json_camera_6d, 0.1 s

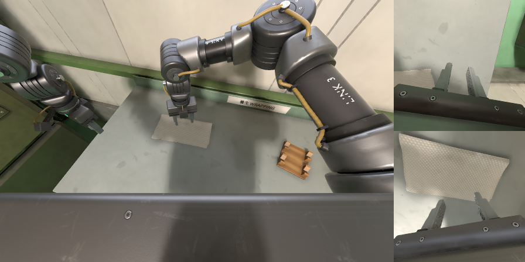R -57 -45 593, 1 53 85, 98 -18 10, 60. L -387 -11 502, 0 53 85, -88 -40 25, 31. Base. Head 0 58. Camera 602, 0 -53 -85
{"right": {"position": [-0.057, -0.045, 0.593], "rotation": [-0.206, -0.829, 0.520, 0.979, -0.178, 0.103], "gripper": 0.060}, "left": {"position": [-0.387, -0.011, 0.502], "rotation": [-0.472, 0.749, -0.465, -0.882, -0.402, 0.246], "gripper": 0.031}, "base": [0.000, 0.000, 0.000], "head": [0.001, 1.012]}

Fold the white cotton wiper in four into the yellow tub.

{"right": {"position": [-0.064, -0.045, 0.616], "rotation": [-0.058, -0.846, 0.529, 0.998, -0.049, 0.031], "gripper": 0.060}, "left": {"position": [-0.387, -0.010, 0.502], "rotation": [-0.472, 0.749, -0.465, -0.882, -0.402, 0.246], "gripper": 0.031}, "base": [0.000, 0.000, 0.001], "head": [0.000, 1.012]}
